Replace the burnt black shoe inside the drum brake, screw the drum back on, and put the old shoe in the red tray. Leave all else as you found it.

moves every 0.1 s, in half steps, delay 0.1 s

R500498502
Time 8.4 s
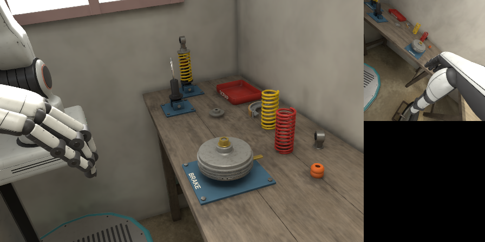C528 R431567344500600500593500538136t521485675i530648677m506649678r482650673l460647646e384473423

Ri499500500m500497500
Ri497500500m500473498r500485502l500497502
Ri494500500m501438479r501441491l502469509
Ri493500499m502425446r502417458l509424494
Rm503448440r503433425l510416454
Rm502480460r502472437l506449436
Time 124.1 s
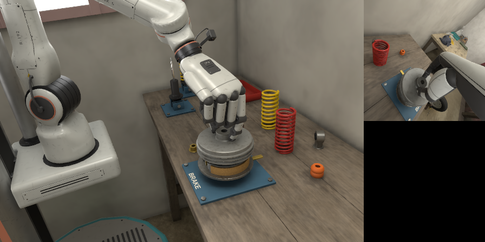C528 R516590403502600500562499422021t522536676i521592678m509564589r485561579l469559572e397483440

R498508500
R498508500t500527492i505471490
R498506500
R500506500
R500506500
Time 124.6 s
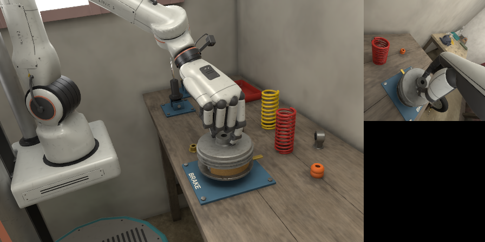C528 R516593403502600499562498422021t520536676i521592678m509564589r485561579l469559572e398483440

R498506500
R498506500
R498508500
R498508500
R498508500
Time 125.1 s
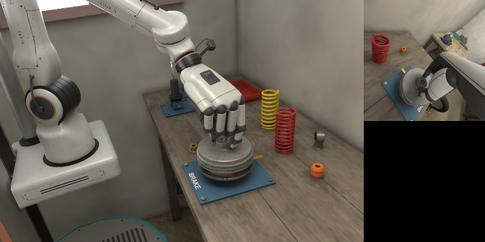C528 R516596403502600499563498422021t520536676i521592678m509564589r485561579l469559572e400483440

R500506500
R500506500
R498506502
R498504500t503527492
R500500500
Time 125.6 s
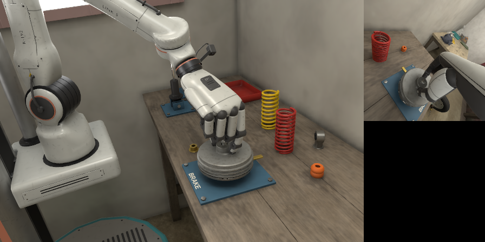C528 R515599403502600499562498422021t520536676i521592678m509564589r485561579l469559572e402483439

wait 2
R498502500t503520495i504478493
Rt501507499i501493499
Rt500499500i500501500
Rt500499500
Rt500498500i500501500
Rt500498500i500502500
Rt500494500i500507500m500499502r500499502l500499502
Rt501493500i500510499m500499508
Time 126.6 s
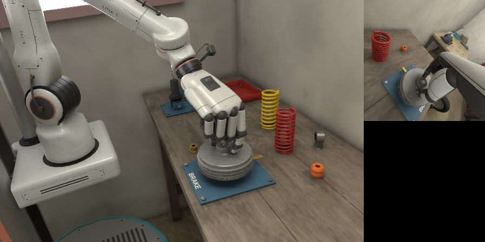C528 R516599403502600499563498422025t520533676i522596678m509564589r485561580l469559572e402483439

Rt501493500i500509499m500497510r500497508l501497507
R498492500t502494501i500503500m500499510r500498506l501498505
R500478500t501496501i500499501m500500508l502497505
R500462502500498500500t501501501r500500503l501499506
R500448506500496500500t500505500i500498500
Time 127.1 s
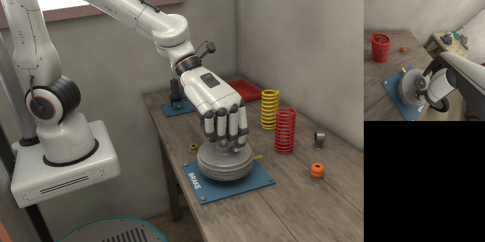C528 R516597403502600499563498422037t522525677i521604678m509562603r486558587l470555580e401483440

R502454516500482500500m500500501r500500503
R502474530500462500500r500500503
R504494538500452500500r500500503
R504506540500450500500
R504512542502450500500r500499502
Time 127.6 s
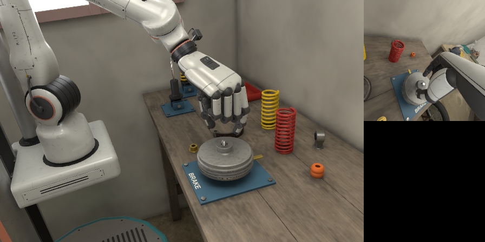C528 R516589410502600499582498443031t522530677i522603678m509562605r486558593l470555584e393483441

R502510536502456500500
R500510530502462498500
R500512526502464498500l500500501
R500510526502466498500
R498510526502466500500
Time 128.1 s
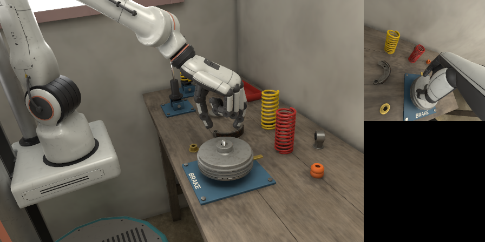C528 R517592419502600499598498479031t522530677i522603678m509562605r486557594l469555585e391483441

R494510522502466500500l501500500
R492510520504466500500
R492510522504466500500
R490510522502466498500
R484512522502460498500
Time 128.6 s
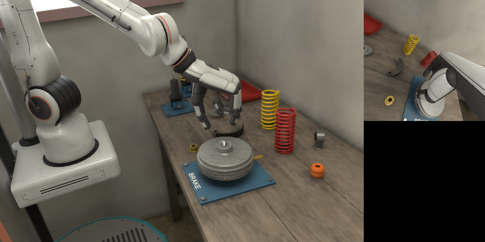C528 R515595425502600500599498512031t522530677i522603678m509562605r486557594l470555585e394483441

R480514524502454500500
R476514524502450500500
R466516524504444500500
R456520524504436500500
R450522522502432502500
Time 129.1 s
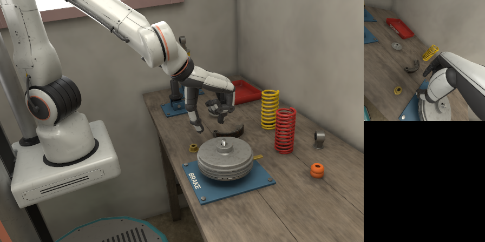C528 R508599432503600501583497556031t522530677i522603678m509562605r486557594l470555585e398483440

R448524520502432502500
R452528518504438502500
R460534516504450504500
R474534510502468504500
R486530504502484504500
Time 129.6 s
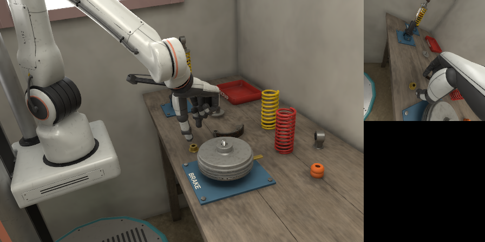C528 R497606437503600503540496591031t522530677i522603678m509562605r486557594l470555585e408484436

R494518502
hold
R498500500
hold
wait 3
R498508500498504500500t500505500i500495500
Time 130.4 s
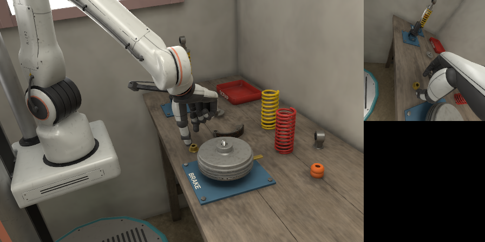C528 R495609437501600504537496593031t522530677i522603678m509562605r486557594l470555585e412484434

R496518498498508500500
R498530498500508500500t500505500i500495500
R498538498500508500500t500504500i500496500
R498534500t500506499i500493499r500501499l500500499
R498522500t499501500i499498500l500501500
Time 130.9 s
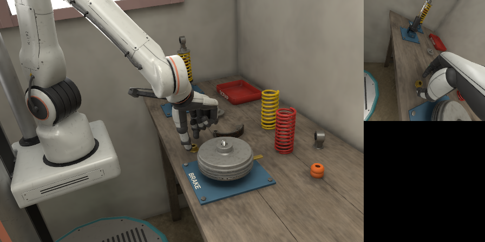C528 R495616437501600503542497591023t522536677i522597678m509562605r486557594l470555585e414485433

R500510500t500504499i500495499r500500499l500500499
Rt500499500i500501500r500500501l500500501
hold
hold
Rt500503500i500497500l501500500
hold
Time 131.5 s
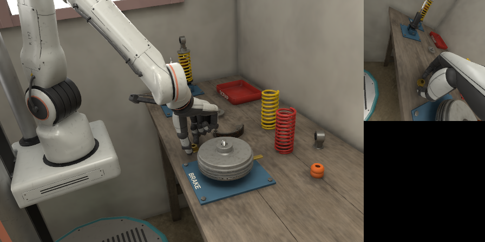C528 R495619437501600503543497590019t521538676i522594678m509562605r486557594l469555585e416485432

Rt500504500i500496500
Rt500503500i500496500
Rt500503500
Rt500503500i500496500
Rt500503500i500496500
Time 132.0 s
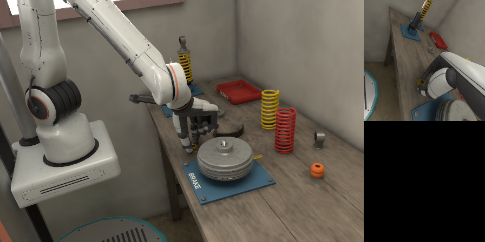C528 R495619437501600503543497590010t522544676i522589678m509562605r486557594l470555585e416485432

Rt499503500i500496500
Rt500503500i499500500
Rt500503499i500495498r500500499l500500499
Rt501509497i502489496m500500496r500500496l500500496
Rt502514496i503484495l501500496
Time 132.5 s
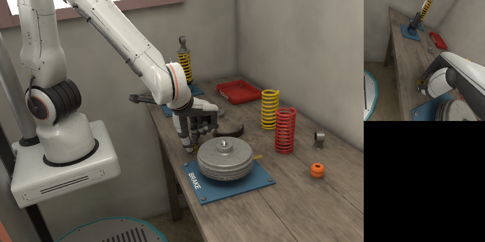C528 R495619437501600503543497590007t521546676i522585678m509562605r486557594l470556584e416485432

Ri502486496m500500495r500500496l501501496
Rm500500495r500500496l501501496
Rt501514496r500500496
Rm500500496r500501496l500501497
Rm500500496r500501496l500501497
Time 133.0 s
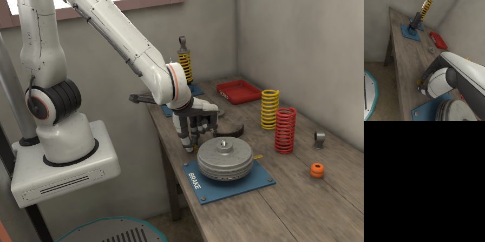C528 R495619437501600503543497590006t522546676i522584678m509562597r486557587l470557578e416485432

R498494500
R498482500m500500496r500501496l500501497
R502464496500498500500
R504444490500492500500m500501496r499501497l500501498
R510434478500482500500
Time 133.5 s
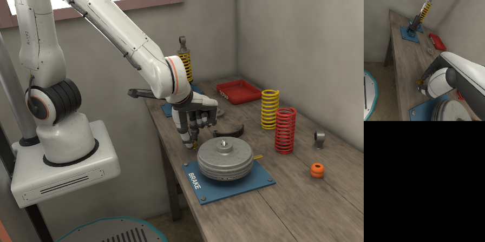C528 R495613437502600503541497591006t522546676i522584678m510563592r486559581l469558573e413484434

R516430460500472500500r499502499l500501499
R524434446502466502500
R532440438502466504500
R540446432500470504500
R546450430500474502500
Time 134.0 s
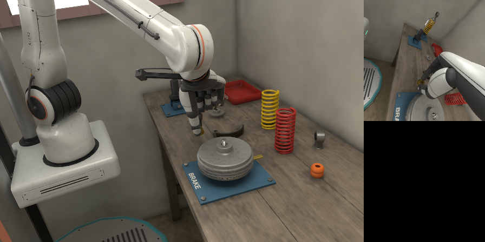C528 R501595424501600504515496599006t522546676i522584678m510563589r485560580l469560572e417485431

R548456430500478502500
R550462430498482502500
R544476438498486502500
R532496452498490502500
R522512468498492500500
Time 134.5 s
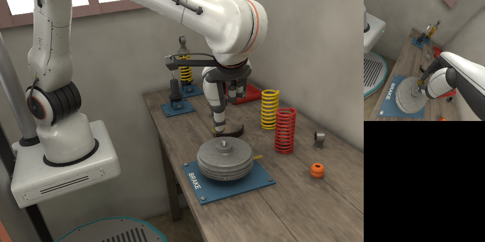C528 R513586406500600504498496600006t522546676i522584678m510563589r485560580l469560572e433492421

R510522488
R500518498
hold
R498500500
hold
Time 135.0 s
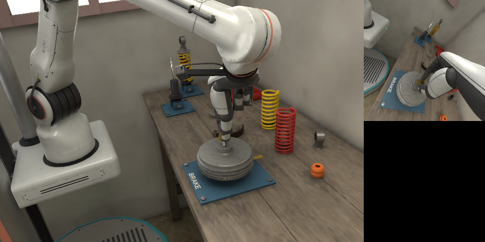C528 R515589403500600503496497600006t522546676i522584678m510563589r485560580l469560572e438495417

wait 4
R498498502502500500500
R498500504
R498504504
R498506504
R498508502
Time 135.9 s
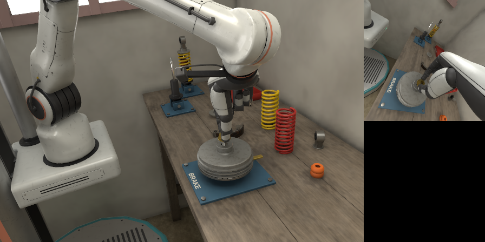C528 R515590404500600504496496600006t522546676i522584678m510563589r485560580l469560572e438495417

R498508502
R498508500
R498508500
R498508500
hold
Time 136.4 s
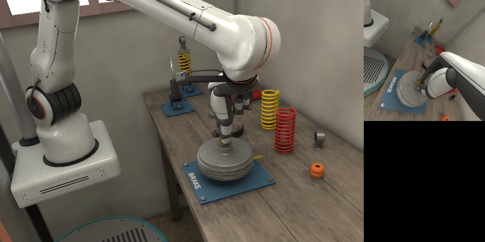C528 R515593404500600504496496600006t522547676i522584678m510563589r485560580l469560572e438496417

R498498500
hold
R500500502
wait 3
R498500500500502500500
R498500500500516500500
R500500502500532500500
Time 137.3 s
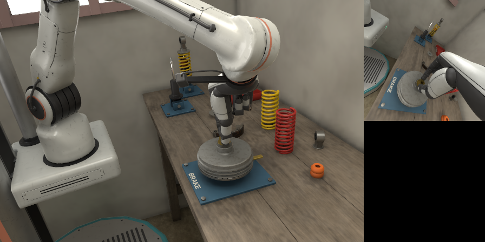C528 R515593404500600504496496600006t522547676i522584678m510563589r485560580l469560572e438495417

R498500502500548500500
R498500502500564498500
R498500502500584498500
R500500502500598498500
R500500502498598498500
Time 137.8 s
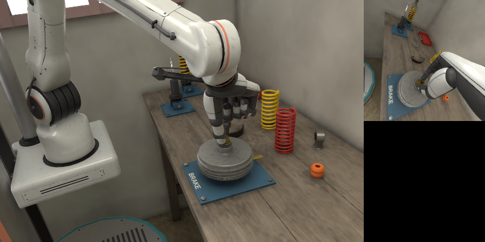C528 R515593404500600504547496588006t522546676i522584678m510563589r485560580l469560572e426489422

R498500502498594498500
R498500502498582496500
R500500502496564496500t502515496i502488496r500501499
R500500502496554498500
R500502502496550500500
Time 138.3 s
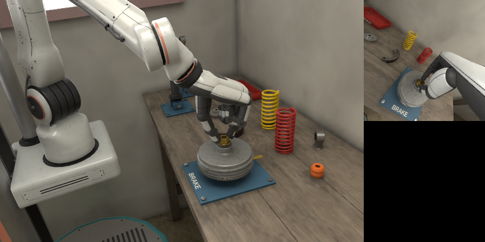C528 R516593404503600503596496527006t521546676i522584678m510563589r485560580l469560572e405483436

R500502502498546500500
R500502502498534498500
R500502502498526498500
R500502502498526500500
R500502502498526502500
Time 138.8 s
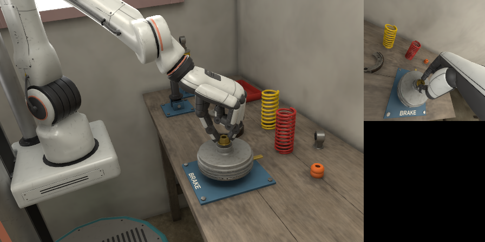C528 R516593404504600501599496489006t521546676i522584678m510563589r486561579l469560572e397483441

R500502502498526500500
R500502500498526500500
R500502502498526500500
R500502502498526502500
R500502500498526502500t504515496
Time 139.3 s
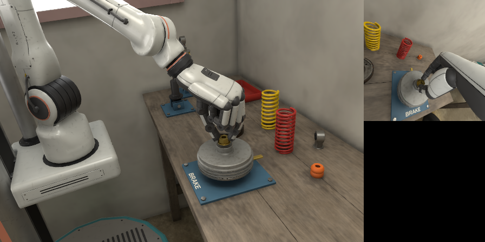C528 R516593404504600500593496464006t520546676i522584678m510563589r486561579l469560572e394483442

R502502500498528502500
R502502500498528500500
R502502500498528500500
R500502500498528502500
R502502500498528502500
